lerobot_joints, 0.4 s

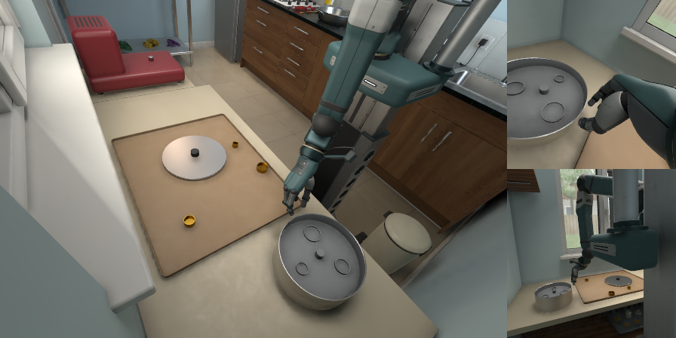R joints -27 57 126 -43 29, 454 233 115, -3 31 -95, 100 7 -1, 17, tips 15 24 124, 15 70 125, 6 43 74. Torso joints 827. Base. Camera 815 434 626, -46 -53 -71, -83 54 14
{"j1.pos": -26.9, "j2.pos": 56.9, "j3.pos": 126.2, "j4.pos": -43.2, "j5.pos": 29.2, "grip.pos": 18, "thumb_x.pos": 14.9, "thumb_y.pos": 24.2, "thumb_z.pos": 124.0, "index_x.pos": 15.1, "index_y.pos": 70.0, "index_z.pos": 125.3, "middle_x.pos": 6.2, "middle_y.pos": 43.2, "middle_z.pos": 74.0, "t1.pos": 827.4, "forward.pos": 0.0, "left.pos": 0.0, "turn_left.pos": 0.0}

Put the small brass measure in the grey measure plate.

{"j1.pos": -14.5, "j2.pos": 56.8, "j3.pos": 133.4, "j4.pos": -48.7, "j5.pos": 21.8, "grip.pos": 18, "thumb_x.pos": 14.6, "thumb_y.pos": 23.9, "thumb_z.pos": 124.2, "index_x.pos": 15.8, "index_y.pos": 70.4, "index_z.pos": 125.1, "middle_x.pos": 6.3, "middle_y.pos": 43.5, "middle_z.pos": 73.7, "t1.pos": 827.4, "forward.pos": 0.0, "left.pos": 0.0, "turn_left.pos": 0.0}
